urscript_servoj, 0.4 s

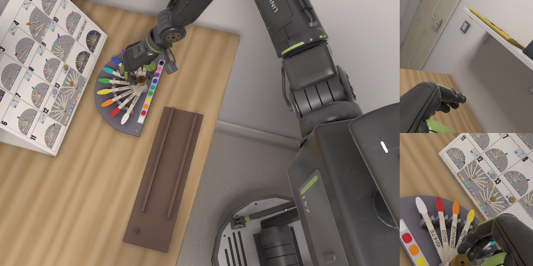R joints -28 112 -26 100 109 2 0, 383 -525 64, -1 0 -100, 100 0 -1, 30, tips 15 24 124, 24 70 125, 6 70 125, -10 41 62, -21 40 56. L joints 62 41 -43 139 22 -98 136, 491 129 412, 70 -62 -35, -65 -76 3, 96, tips 15 12 123, 21 -106 124, 4 -106 125, -13 -107 122, -28 -104 102. Torso joints 472. Base. Camera 309 59 1035, -6 -37 -93, -98 18 -1
servoj([-0.4931, 1.9573, -0.4531, 1.7390, 1.9103, 0.0420, 0.0054]) # right
rq_move(175) # right
set_thumb([0.015, 0.024, 0.124]) # right
set_index([0.024, 0.070, 0.125]) # right
set_middle([0.006, 0.070, 0.125]) # right
set_ring([-0.010, 0.041, 0.062]) # right
set_little([-0.021, 0.040, 0.056]) # right
servoj([1.0755, 0.7214, -0.7451, 2.4306, 0.3789, -1.7164, 2.3806]) # left
rq_move(0) # left
set_thumb([0.015, 0.012, 0.123]) # left
set_index([0.021, -0.106, 0.124]) # left
set_middle([0.004, -0.106, 0.125]) # left
set_ring([-0.013, -0.107, 0.122]) # left
set_little([-0.028, -0.104, 0.102]) # left
set_torso([0.472])
set_base([0.000, 0.000, 0.0000])

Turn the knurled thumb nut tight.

servoj([0.0520, 1.7005, -0.7122, 1.6538, 2.0838, -0.3034, -0.5577]) # right
rq_move(173) # right
set_index([0.023, 0.069, 0.125]) # right
set_middle([0.007, 0.070, 0.125]) # right
set_ring([-0.010, 0.041, 0.064]) # right
set_little([-0.022, 0.040, 0.059]) # right
servoj([1.0748, 0.7222, -0.7448, 2.4276, 0.3791, -1.7146, 2.3799]) # left
set_base([0.000, 0.000, -0.0001])
